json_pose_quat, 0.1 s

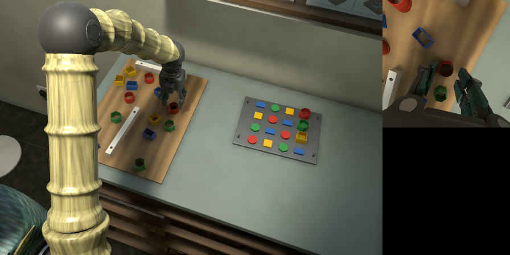R 758 -177 73, 1 0 -100, 6 -100 0, 49. Base. Camera -14 -488 1091, 54 17 -82, 31 -95 1
{"arm": {"position": [0.758, -0.177, 0.073], "rotation": [0.001, -1.000, -0.029, -0.003], "gripper": 0.049}, "base": [0.000, 0.000, 0.000]}

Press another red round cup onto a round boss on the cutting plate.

{"arm": {"position": [0.758, -0.177, 0.069]}}
